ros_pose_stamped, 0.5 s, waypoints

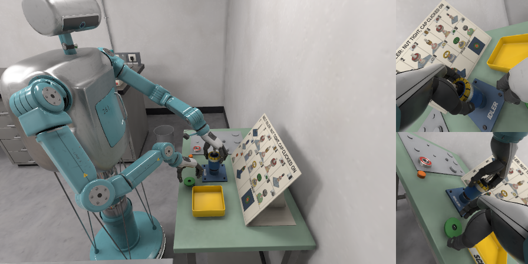R 429 -69 865, 0 0 -100, 92 39 0, 66, tips 15 7 125, 21 87 126, 4 87 125. L 546 -1 915, 0 0 -100, -92 39 0, 52, tips 15 -14 124, 21 -81 125, 4 -81 125. Base. Camera 482 -778 1552, -1 85 -53, 100 -1 -3
right_pose: {position: {x: 0.4285, y: -0.0688, z: 0.8654}, orientation: {x: 0.552, y: 0.834, z: -0.001, w: 0.001}}
right_gripper: {position: 0.0656}
right_thumb: {thumb_x: 0.0151, thumb_y: 0.0065, thumb_z: 0.1245}
right_index: {index_x: 0.0213, index_y: 0.0874, index_z: 0.1255}
right_middle: {middle_x: 0.0038, middle_y: 0.0868, middle_z: 0.1250}
left_pose: {position: {x: 0.5462, y: -0.0008, z: 0.9153}, orientation: {x: 0.551, y: -0.834, z: -0.001, w: 0.001}}
left_gripper: {position: 0.0519}
left_thumb: {thumb_x: 0.0150, thumb_y: -0.0144, thumb_z: 0.1243}
left_index: {index_x: 0.0213, index_y: -0.0814, index_z: 0.1253}
left_middle: {middle_x: 0.0037, middle_y: -0.0812, middle_z: 0.1248}
base: {forward: 0.0000, left: 0.0000, turn_left: 0.000}

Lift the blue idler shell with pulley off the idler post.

right_pose: {position: {x: 0.4350, y: -0.0647, z: 0.9161}, orientation: {x: 0.552, y: 0.834, z: -0.002, w: 0.000}}
right_gripper: {position: 0.0661}
right_thumb: {thumb_x: 0.0154, thumb_y: 0.0055, thumb_z: 0.1245}
right_index: {index_x: 0.0212, index_y: 0.0878, index_z: 0.1255}
right_middle: {middle_x: 0.0039, middle_y: 0.0874, middle_z: 0.1250}
left_pose: {position: {x: 0.5467, y: -0.0009, z: 0.9904}, orientation: {x: 0.551, y: -0.834, z: 0.000, w: 0.001}}
left_gripper: {position: 0.0364}
left_thumb: {thumb_x: 0.0162, thumb_y: -0.0330, thumb_z: 0.1213}
left_index: {index_x: 0.0206, index_y: -0.0676, index_z: 0.1241}
left_middle: {middle_x: 0.0038, middle_y: -0.0743, middle_z: 0.1238}
base: {forward: -0.0001, left: 0.0002, turn_left: 0.000}
